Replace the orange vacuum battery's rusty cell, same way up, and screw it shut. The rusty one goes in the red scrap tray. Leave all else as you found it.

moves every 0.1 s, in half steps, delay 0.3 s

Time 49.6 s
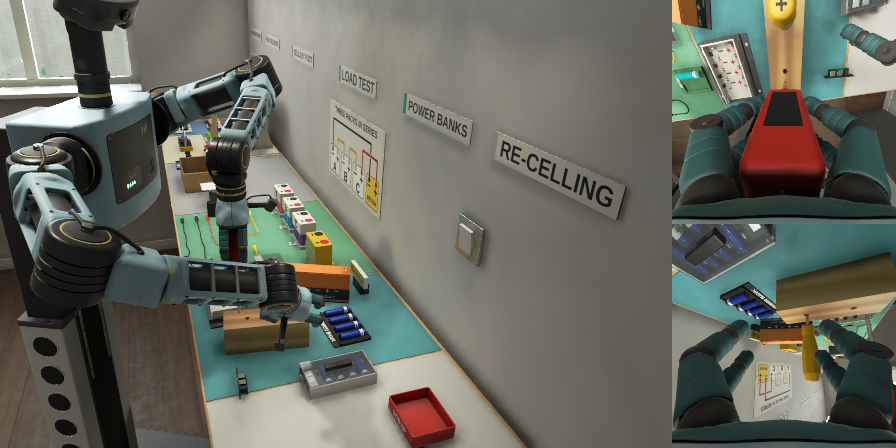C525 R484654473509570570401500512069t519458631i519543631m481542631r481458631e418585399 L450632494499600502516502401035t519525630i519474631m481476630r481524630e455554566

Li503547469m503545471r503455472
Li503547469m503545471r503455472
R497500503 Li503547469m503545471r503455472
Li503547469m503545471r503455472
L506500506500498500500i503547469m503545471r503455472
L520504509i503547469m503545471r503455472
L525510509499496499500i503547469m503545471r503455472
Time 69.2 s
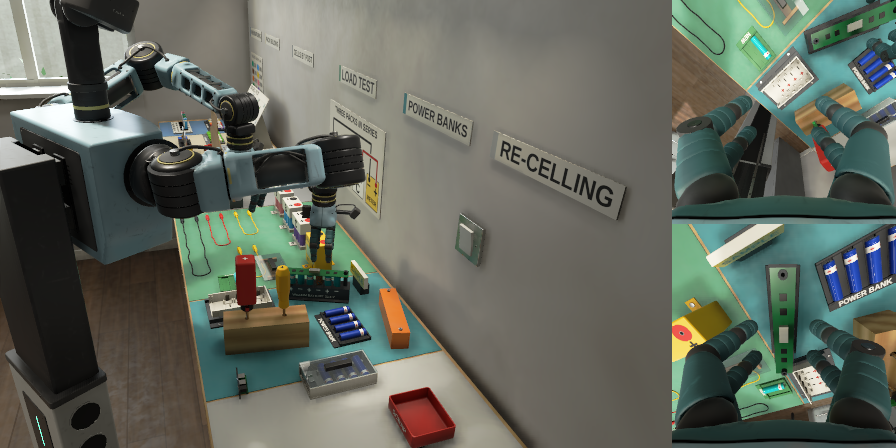C525 R496657547499600499492499400050t519467631i519533631m481533631r481467631e502574476 L448620538498600501591502459062t519539631i519461631m481461631r481539631e386550580

R494524500t500506500i500494500m500494500r500506500
R490550501t500512500i500488500m500488500r500512500
R490562501t500512500i500488500m500488500
R493556501t500505500i500495500m500495500r500505500
R497540500t500504499i500493499m500493499r500507499
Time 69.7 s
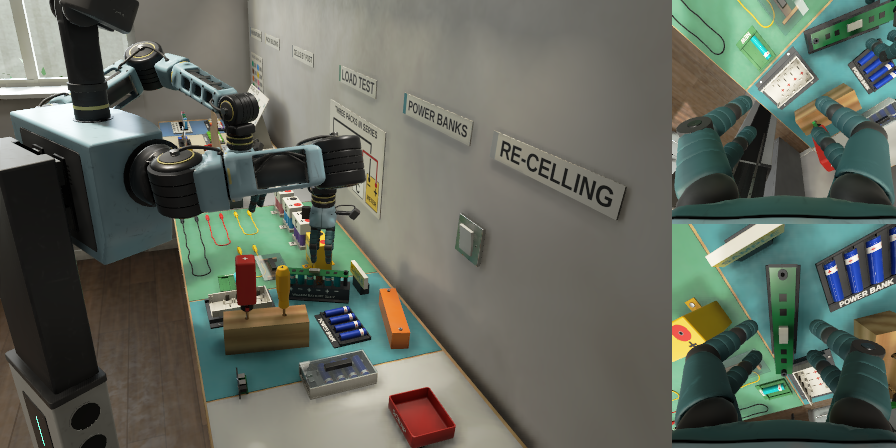C525 R496659547500600500492500400049t519467631i519532631m481533631r481468631e503575476 L448620538498600501591502459062t519539631i519461631m481461631r481539631e386550580

R496526499t500504500i500496500m500496500r500504500
Rt500505499i500494499m500493499r500506499
Rt500502500i500498500m500498500r500501500
R499500499t500504499i500493498m500493498r500507498
Rt500509497i500486495m500486495r500514495
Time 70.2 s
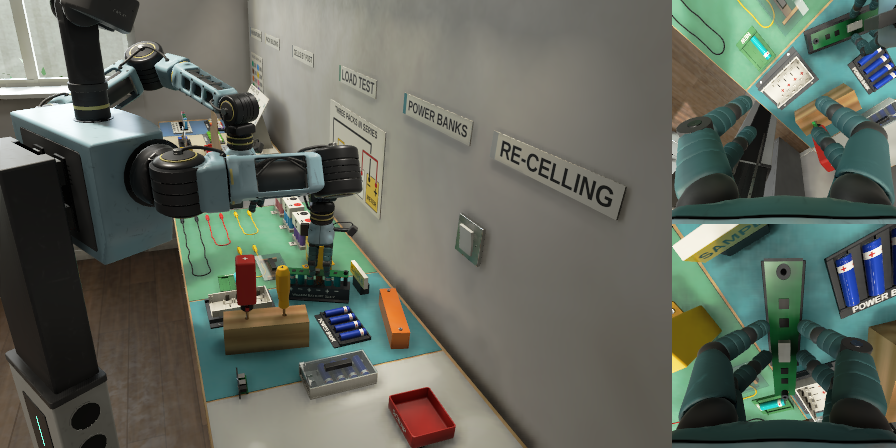C525 R495670547500600500492500400025t519479631i519520631m481521631r481480631e502580479 L448620538498600501591502459062t519539631i519461631m481461631r481539631e386550580

Rt500512496i500481493m500481493r500519493
Rt500509497i500486495m500486495r500514495
Rt500506498i500489496m500489496r500511496
hold
hold
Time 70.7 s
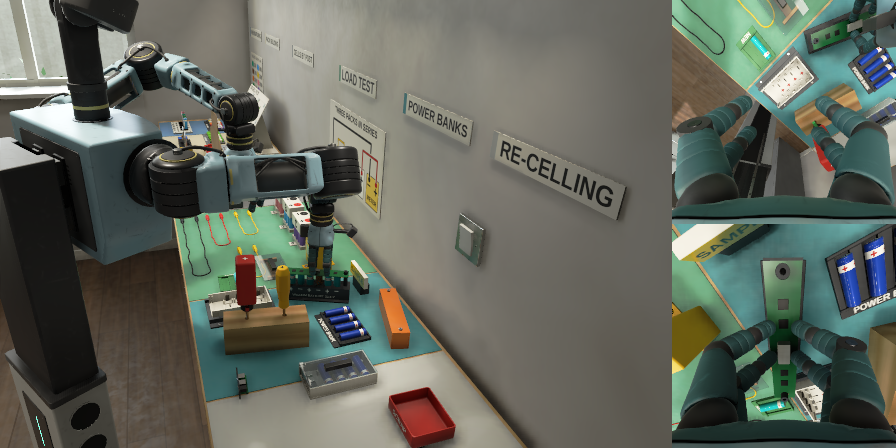C525 R495670547500600500492500400014t519485630i519515630m481515630r481485630e502580479 L448620538498600501591502459062t519539631i519461631m481461631r481539631e386550580

hold
R497492500
R497484500i500490496m500490496
R497472500
R499462499
R499442499
R509428492500506500500
R544444465500528500500e512468458
R586472436500554500500
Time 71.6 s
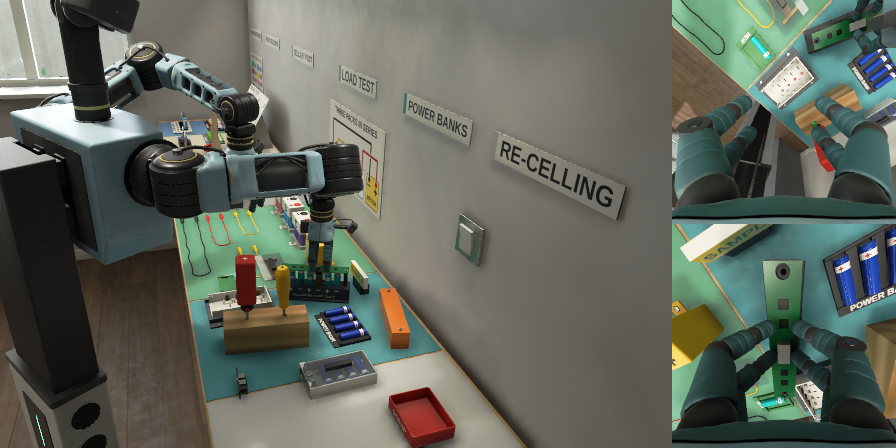C525 R495667547500600500492500400014t519485630i519515630m481515630r481485630e502579478 L448620538498600501591502459062t519539631i519461631m481461631r481539631e386550580

R614494414500574500500
R626502406499580499500
R627502404499582499500
R626506406499580499500
R620516411499578499500
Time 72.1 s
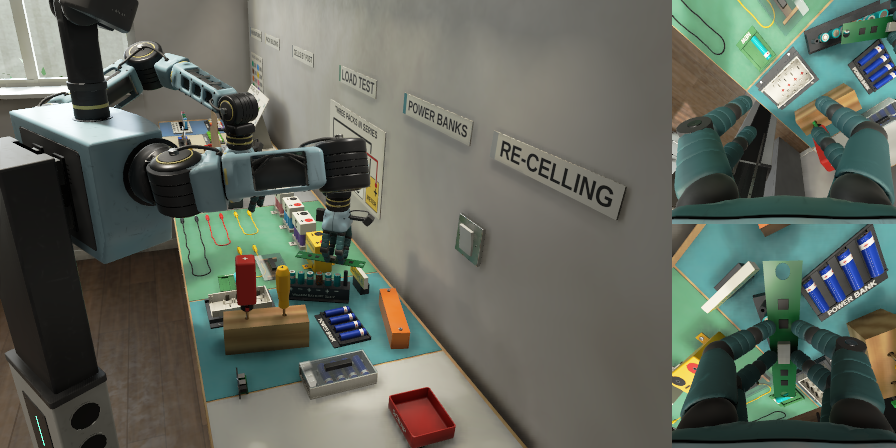C525 R508657538500600501466501406014t519485630i519515630m481515630r481485630e505573466 L447620538498600501591502459062t519539631i519461631m481461631r481539631e386549580

R610528418499572499500
R580542439499552499500
R549548461499532499500
R520536483
R503518494
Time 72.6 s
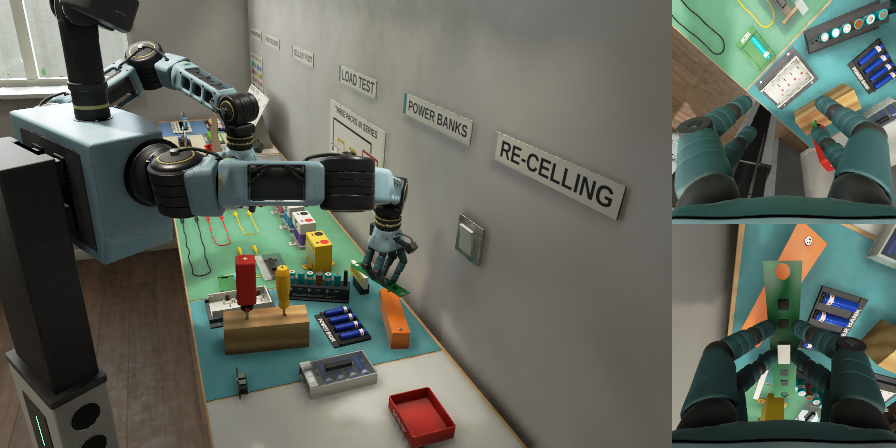C525 R536660518500600500418500443014t519485630i519515630m481515630r481485630e506576453 L448620538498600501591502459062t519539631i519461631m481461631r481539631e386549580

hold
hold
hold
R496520501501500499500e501506516
R494542500e500512520
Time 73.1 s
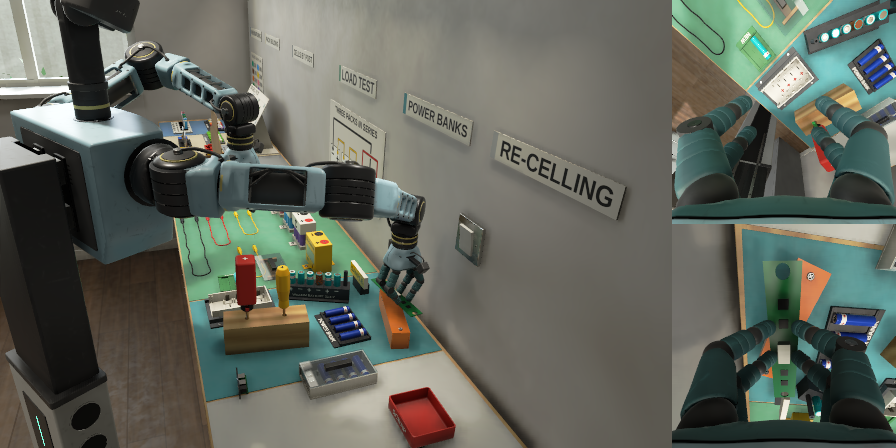C525 R542667513500600500411500455014t519485630i519515630m481515630r481485630e506580453 L448620538498600501591502459062t519539631i519461631m481461631r481539631e386549580

R494546500
R496534499
R496522501
R496516501
hold
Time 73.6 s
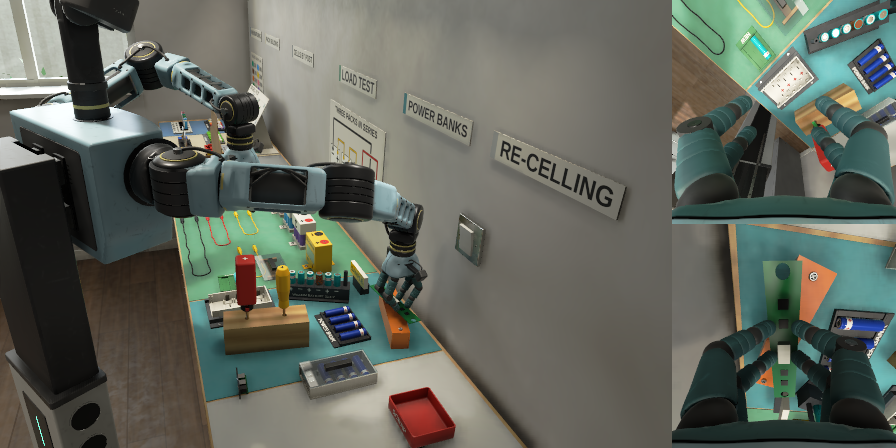C525 R542673513500600500411500455014t519485630i519515630m481515630r481485630e506581455 L448620538498600501591502459062t519539631i519461631m481461631r481539631e386549580

hold
R496500499
hold
hold
Ri500490497r500510497
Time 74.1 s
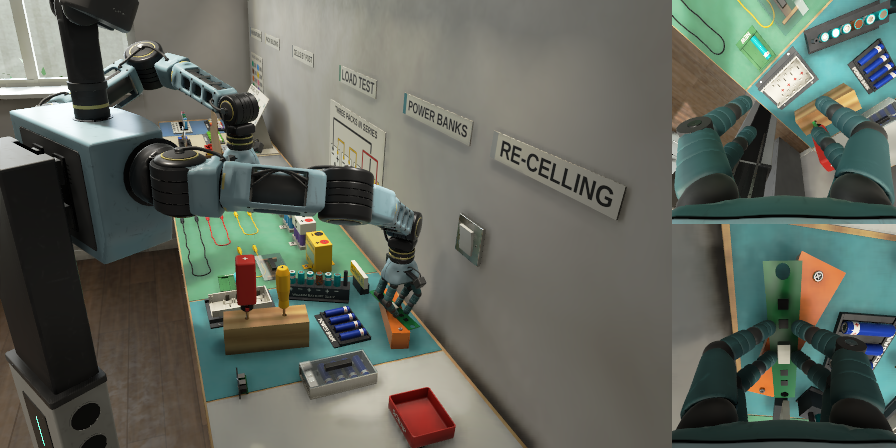C525 R542676513501600500411501455014t519484630i519515630m481515630r481485630e506583456 L448620538498600501591502459062t519539631i519461631m481461631r481539631e386549580

Rt500503499i500493498m500493498r500507498
Rt500499500i500499500m500499500r500501500
Rt500497501i500504501m500504501r500497501
Rt500497501i500505501m500505501r500496501
Rt500497501
Rt500497501i500505501m500505501r500496501
Ri500504501m500504501
R499496499t500494501i500507501m500507501r500493501 L492496500
R499474499t500493501i500507501m500507501r500493501 L469486500
R494444503499498499500t500495500i500504500m500503500r500495500 L439472501
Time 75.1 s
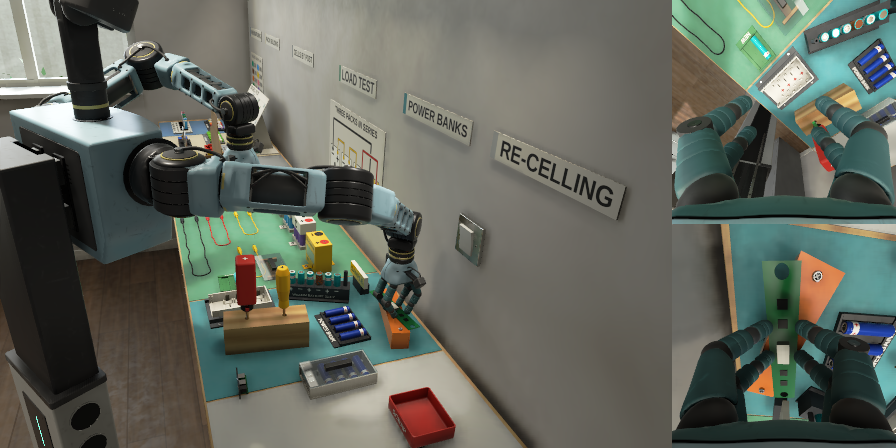C525 R542676513501600500411501455022t519481631i519519631m481519631r481481631e506583456 L448620538498600501591502459062t519539631i519461631m481461631r481539631e386549580

R477414514494492491500t500499500i500500499m500500499r500499500 L411456500
R453400529490484484500t500502500i500498500r500501500 L394450500
R426410550482476473500t500502500i500498500m500499500 L400452500
R404432565475468466500m500499500 L419464500
R391460578467462460500e487460602 L453478501
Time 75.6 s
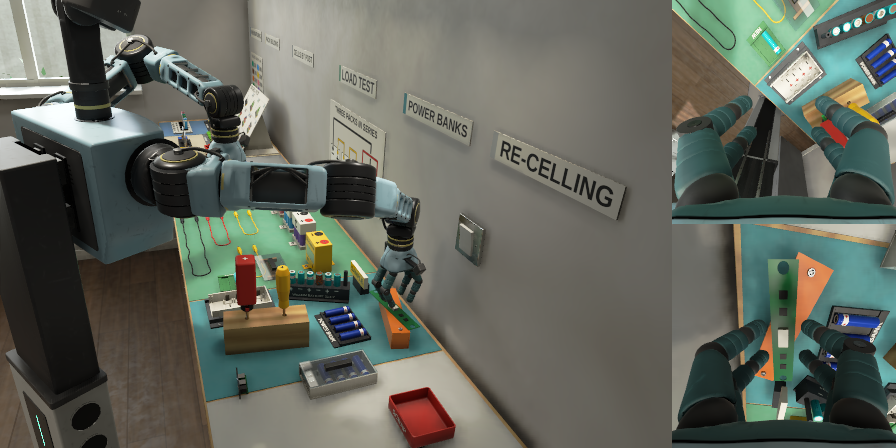C525 R540666514503600499412502452033t519475631i519524631m481524631r481475631e506579454 L437615538499600501591501459062t519539631i519461631m481461631r481539631e379546583

R387480582462460461500e474468637 L479490501
R383490583460462461500
R381492582458462463500
R384494579457466464500
R393498571458470468500
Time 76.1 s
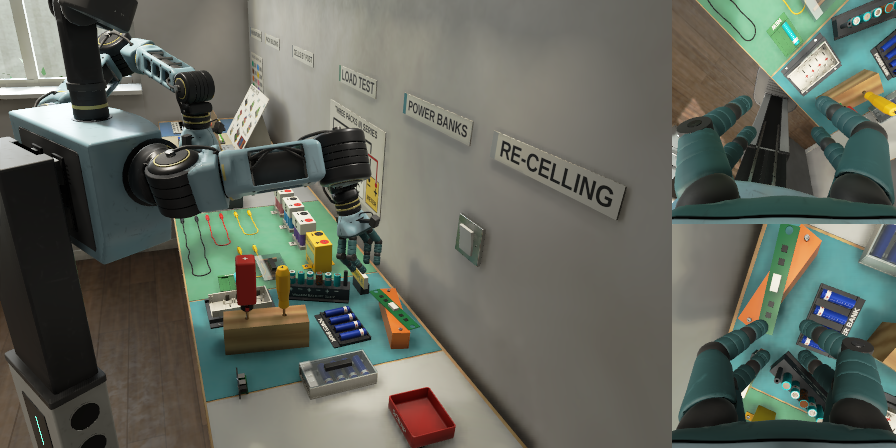C525 R519655529532593482430511430030t519477632i519523631m481523631r481476631e504569468 L425609538499600501591501459062t519539631i519461631m481461631r481539631e367543586

R419512554469478477500
R446522533479486487500
R474522514
hold
R499502499500498500500 L501500496
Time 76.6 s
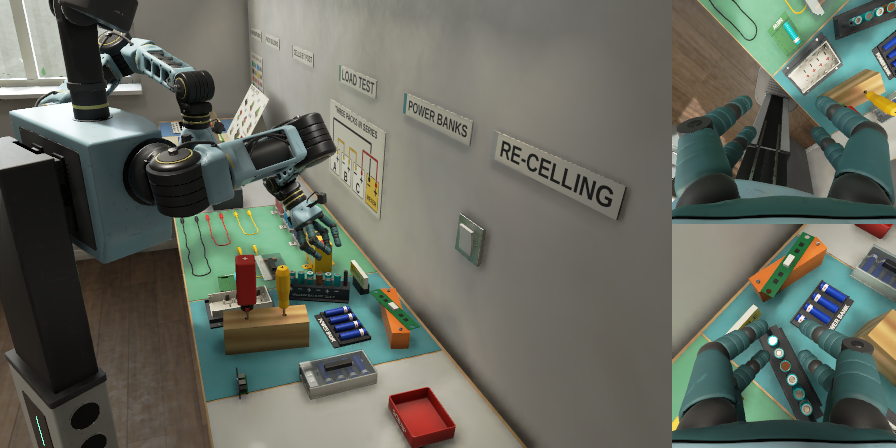C525 R498655545559574467449501414030t519477632i519523631m481523631r481476631e488572500 L424609539498600501591502459062t519539631i519461631m481461631r481539631e367543586

hold
R499498499
hold
hold
R501500496
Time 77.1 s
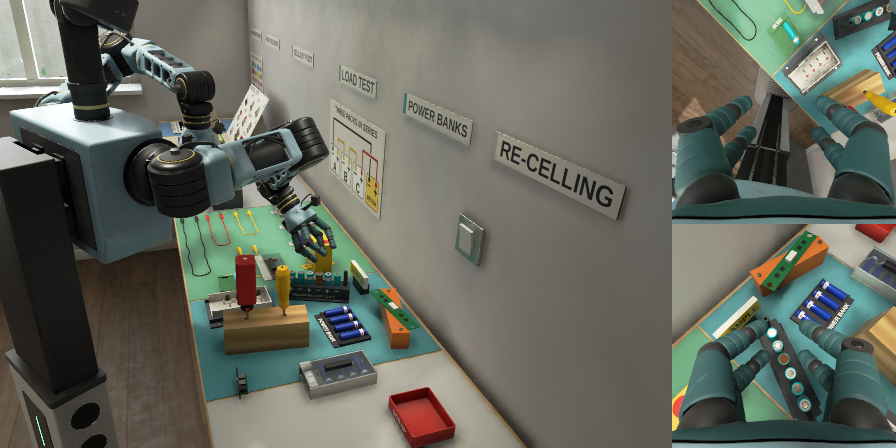C525 R496657546561572466451499413030t519477632i519523631m481523631r481476631e484575505 L424609538498600501591502459062t519539631i519461631m481461631r481539631e367543586

R503500494 L499498496
hold
hold
hold
R497524500501500499500
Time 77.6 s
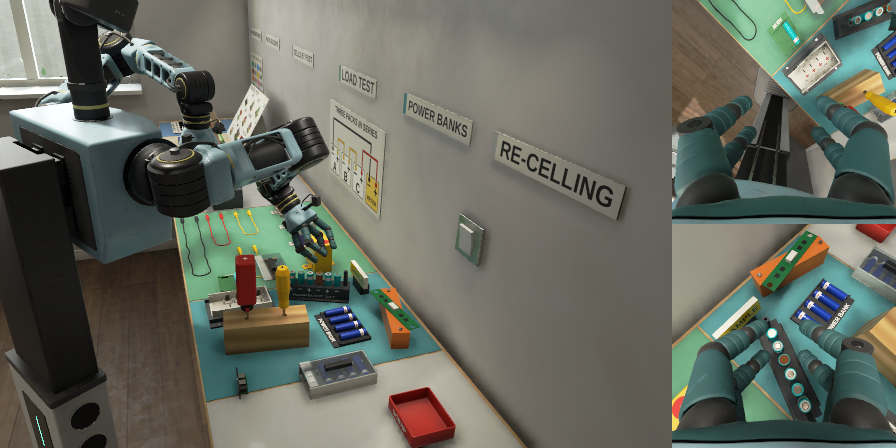C525 R496657546560572466451499413030t519477632i519523631m481523631r481476631e484575504 L424609538498600501591502459062t519539631i519461631m481461631r481539631e367543586

R497548500
R497566500
R499566499
R497554497e491548503
R497538497503500500500e499540496
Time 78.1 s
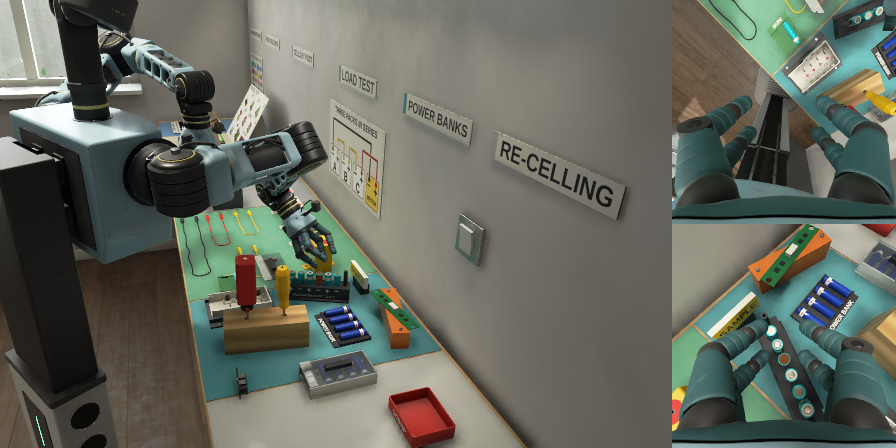C525 R496662546561572466451500413030t519477632i519523631m481523631r481476631e484578505 L424609538498600501591502459062t519539631i519461631m481461631r481539631e367543586

R497520497
R500508497
hold
hold
hold
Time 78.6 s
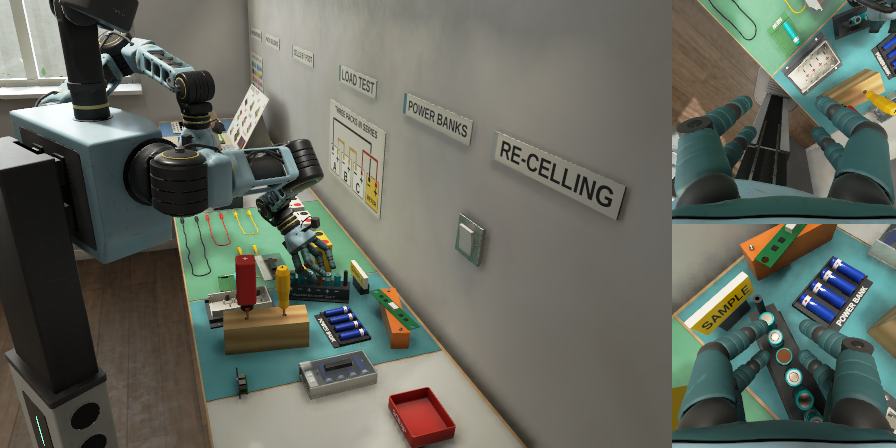C525 R496672546561572466451500413030t519477632i519523631m481523631r481476631e482587506 L424609538498600501591502459062t519539631i519461631m481461631r481539631e367543586

Rt500506500i500495500m500495500r500506500
hold
Rt500506500i500495500r500506500
Rt500506500i500495500m500495500r500506500
Rt500506500i500495500m500495500r500506500
Rt500506500i500495500r500506500
Rt500506499i500495500m500501500r500501499
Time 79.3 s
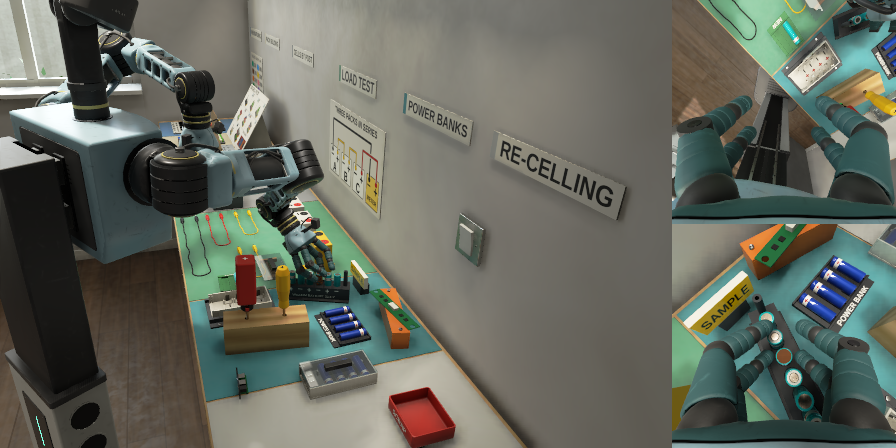C525 R496672546561572466451501413020t519482632i519519631m481519631r481481631e482587506 L424609538498600501591502459062t519539631i519461631m481461631r481539631e367543586

Rt500506500i500495500m500501500r500501499
Rt500506500i500495500
Ri500495500
Ri500495500
Rm500499500
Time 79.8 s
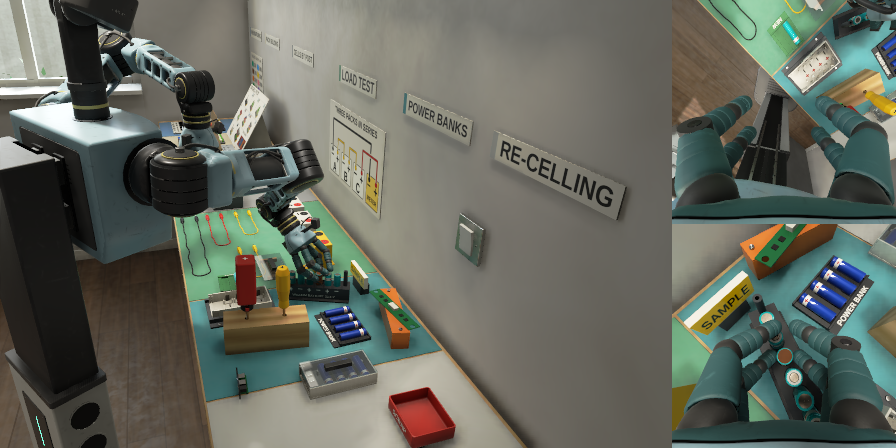C525 R496672546561572466451501413004t519491631i519512631m481518631r481485632e482587506 L424609538498600501591502459062t519539631i519461631m481461631r481539631e367543586

Rt500504498i500495497m500494498r500507498
Rr500506498
hold
Ri500496498
hold
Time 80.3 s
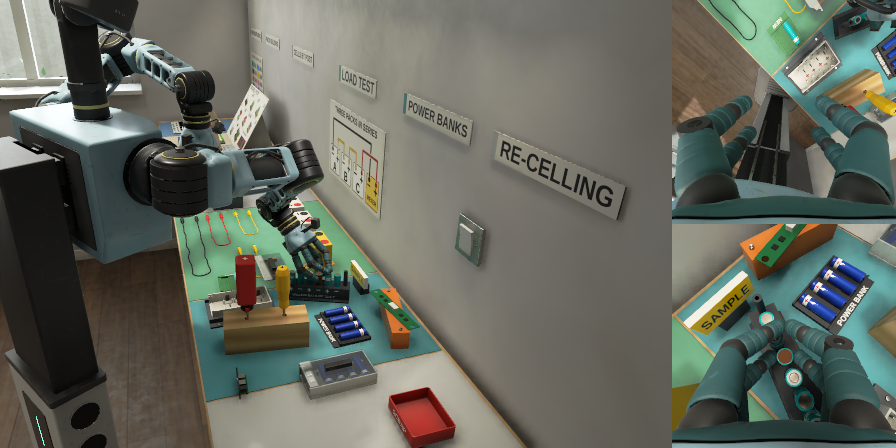C525 R496672546561572466451501413000t519495631i519508631m481517631r481485631e482587506 L424609538498600501591502459062t519539631i519461631m481461631r481539631e367543586

hold
R499486499
R499472499
R499452499
R499436499
R500424497
R500420497i500496498
R500416497
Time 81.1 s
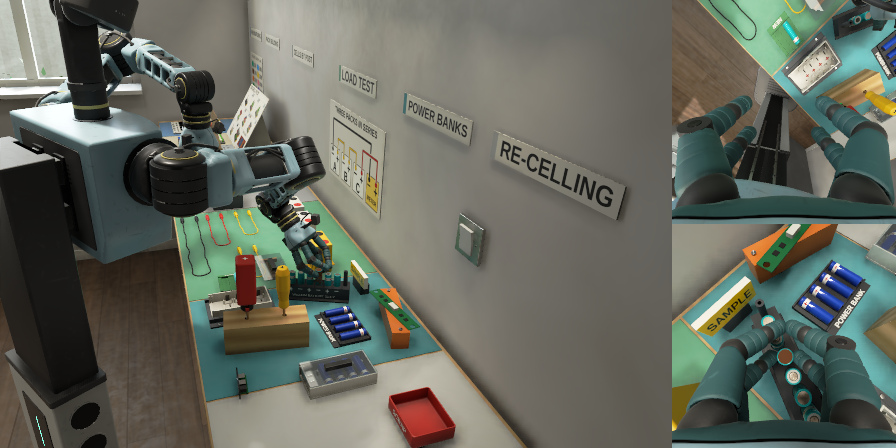C525 R496668546561572467451501413000t519496631i519508631m481517631r481486631e483584505 L424609538498600501591502459062t519539631i519461631m481461631r481539631e367543586

R502418493
R516430465501508501500t500502498
R532446430504514504500
R550466393510522507500t500502499
R560482372511526509500i500497498
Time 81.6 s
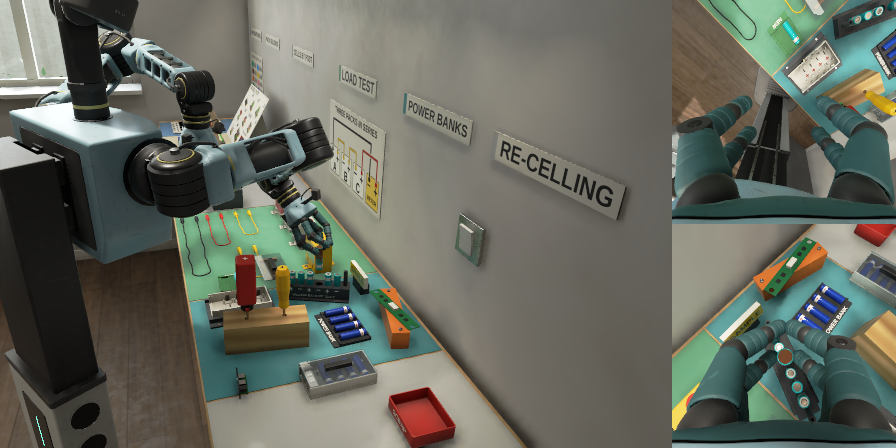C525 R496651546561572467451501413000t519496631i519508631m481517631r481486631e487573502 L424609538498600501591502459062t519539631i519461631m481461631r481539631e367543586

R564494360511528509500
R566498358508530509500i500497499
R564498357508530509500e535494355 L499500499
R563500358507530507500e522504348
R563500358506530509500e509528343
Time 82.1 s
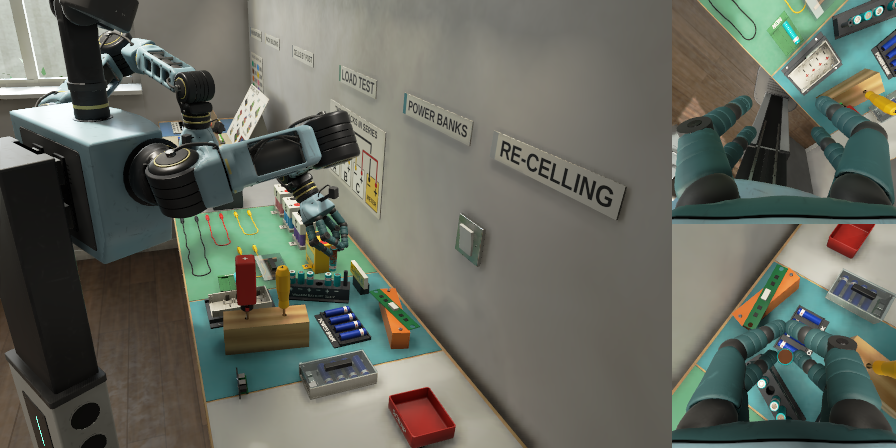C525 R507643524552578464439504421000t519495631i519508630m481517631r481486631e500566479 L424609538498600501591502459062t519539631i519461631m481461631r481539631e367543586

R564500360506532509500e495548343
R566500358504532507500e480552350
R564500357503532506500
R564502357503530506500
R564506360501530504500
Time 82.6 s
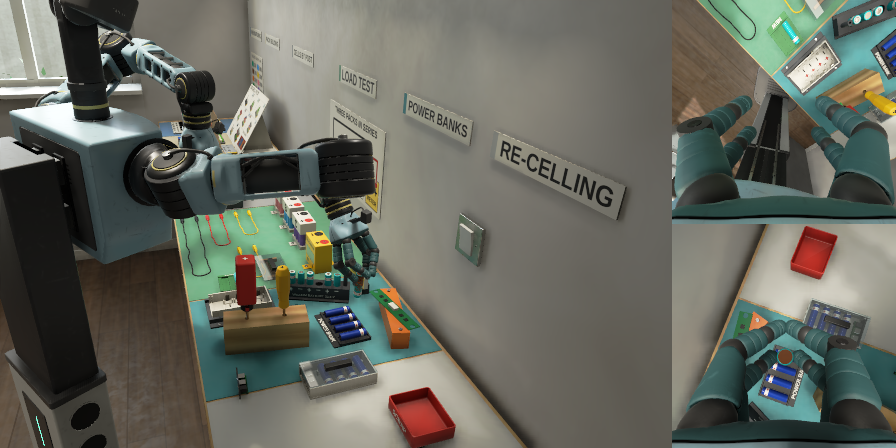C525 R521643493537583459423504437000t519496631i519509630m481517631r481486631e505569444 L425609538498600500591502459062t519539631i519461631m481461631r481539631e367543586

R560518367501530504500
R556530376500528503500
R542540403499522501500
R528542431499514501500
R515528463
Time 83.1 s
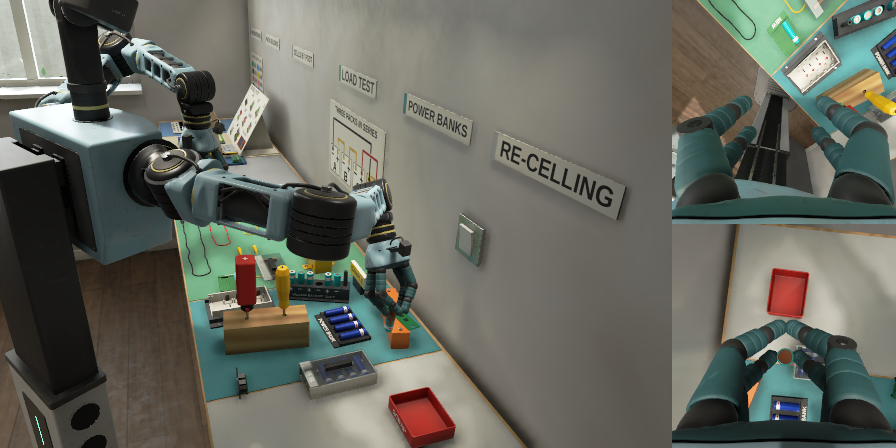C525 R536645462523587455410501457000t519496631i519509630m481517631r481486631e495579417 L425609538498600501591502459062t519539631i519461631m481461631r481539631e367543586

hold
R499502496499500499500
hold
hold
hold
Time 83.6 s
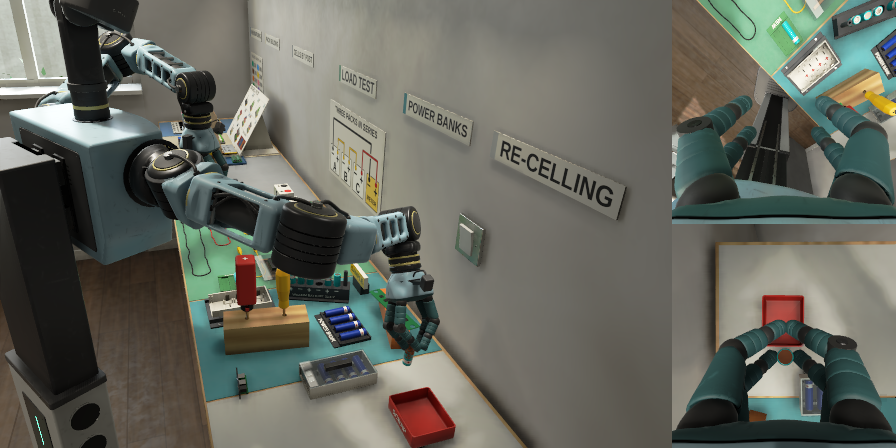C525 R542652448516587453406500466000t519496631i519509630m481517631r481486631e492581413 L425609538498600501591502459062t519539631i519461631m481461631r481539631e367543586

hold
R496496501
R494496503
hold
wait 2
R503514480513502504500
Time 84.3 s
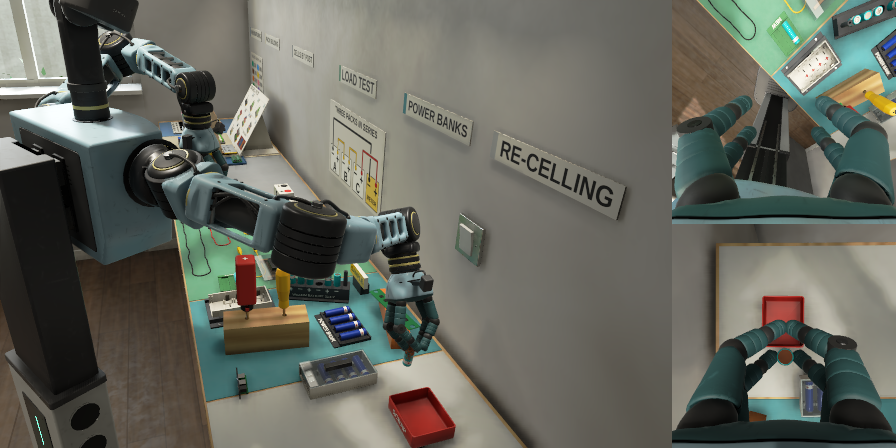C525 R542652448517587453406500466000t519496631i519509630m481517631r481486631e492581413 L425609538498600501591502459062t519539631i519461631m481461631r481539631e367543586

R512528461525502509500
R518540447534502512500e465510458
R519542442537502512500
R519544442538502510500
R518546447537502509500
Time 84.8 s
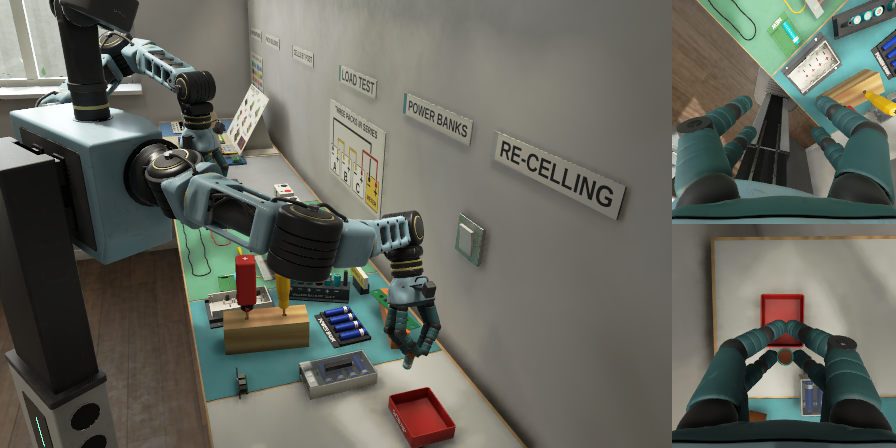C525 R543654446514590458406500467000t519496631i519509630m481517631r481486631e490583410 L425609538498600501591502459062t519539631i519461631m481461631r481539631e367543586

R513554459530502508500
R507560473521500507500
R503556486513500504500e517490514
R500546492510500502500e518488516
R499532496e513492513
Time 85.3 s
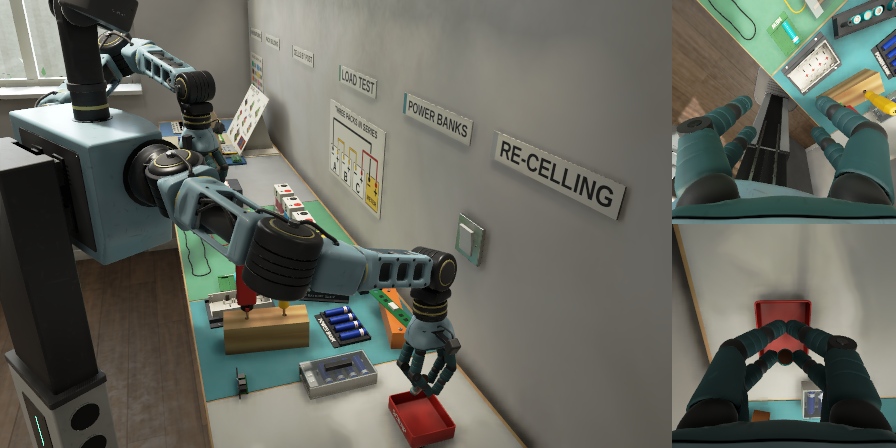C525 R547666434505599485405500469000t519496631i519509630m481517631r481486631e484584404 L425609538498600501591502459062t519539631i519461631m481461631r481539631e367543586

R497522494e513492510
R499516493497500497500
R499514490492500497500
R500512492485500496500
R500510492479500493500
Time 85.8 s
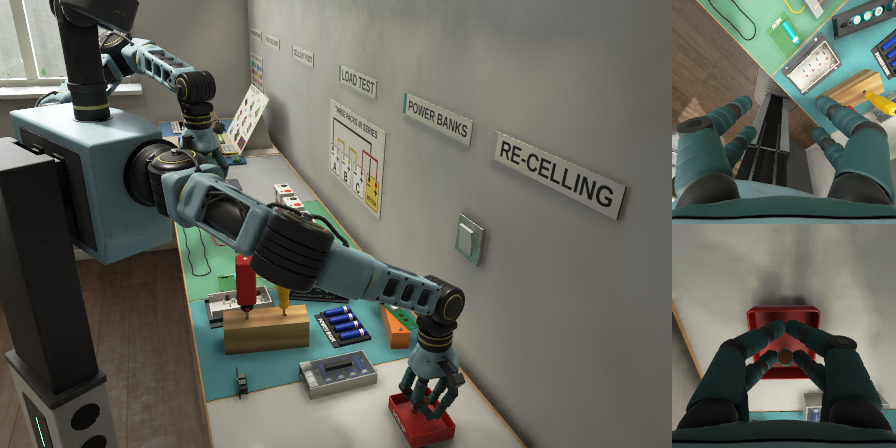C525 R548676432503600492405500469000t519496631i519509630m481517631r481486631e487582407 L425609538498600501591502459062t519539631i519461631m481461631r481539631e367543586

R500512492473500490500
R499512493469500488500
R499512496468500490500
R499512499468500490500
R497510500470500490500
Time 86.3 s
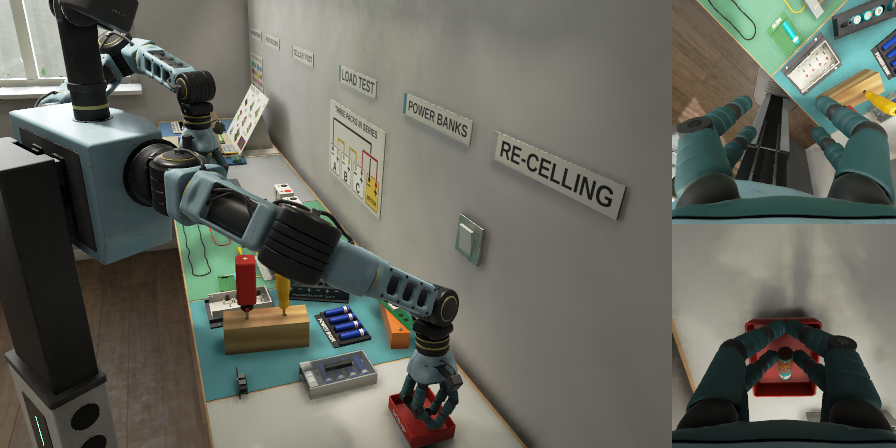C525 R549679430507598480405500469000t519496631i519509630m481517631r481486631e490582410 L425609538498600501591502459062t519539631i519461631m481461631r481539631e367543586

R497508503473500490500
R496506501482500493500
hold
hold
hold
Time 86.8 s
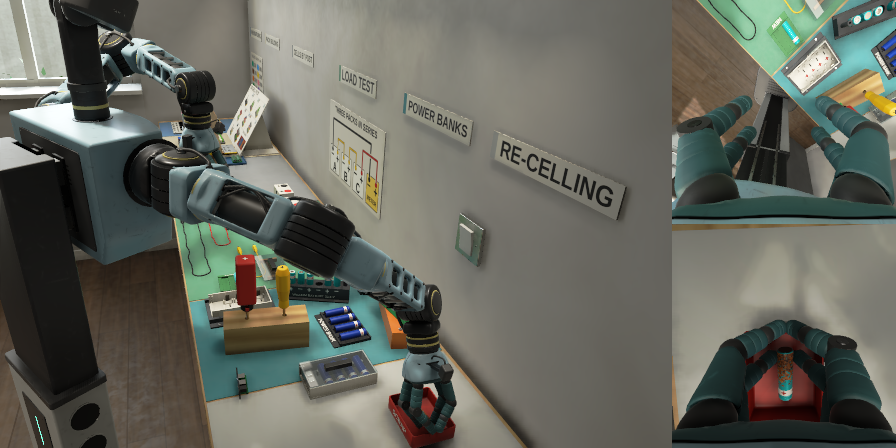C525 R549682429514589457405500469000t519496631i519509630m481517631r481486631e495583416 L425609538498600501591502459062t519539631i519461631m481461631r481539631e367543586

Rt500502499
Rt500497500i500501499m500498499r500502499
Rt500488501i500509501m500502500r500496500
Rt500483501i500514501m500505500r500493500
Rt500485500m500505500r500492500
Ri500508500
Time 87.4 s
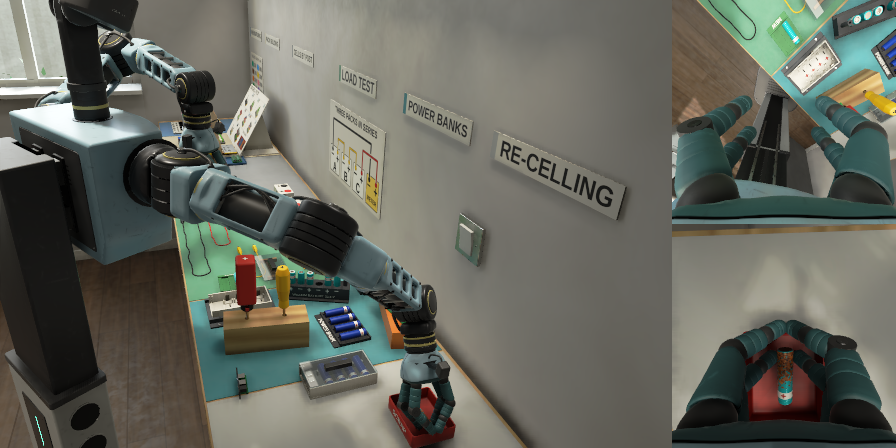C525 R549683429515587454405500469000t519495631i519509630m481517631r481486631e496584418 L425609538498600501591502459062t519539631i519461631m481461631r481539631e367543586

Rr500497500
Rt500499500i500501500
Rt500501500
Rt500501500
hold
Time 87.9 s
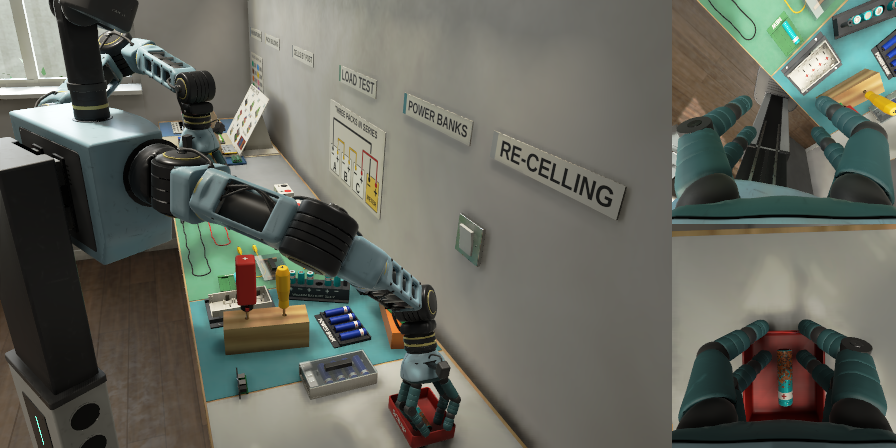C525 R549683429515587454405500469028t519478631i519523631m481522631r481478631e496584418 L425609538498600501591502459062t519539631i519461631m481461631r481539631e367543586

hold
R497462500 L501528510499514501500t500509500i500491500m500491500r500509500
R497426500 L507562521499528504500
R497390500 L511598534496544507500t500508500e527554519
R499376499 L514620543494554508500m500496500r500504500e529562519
R497384497 L516632548494558508500e532574519
R497406497 L516636548493560507500e534582515
R497442497 L518638547493562507500e532582510
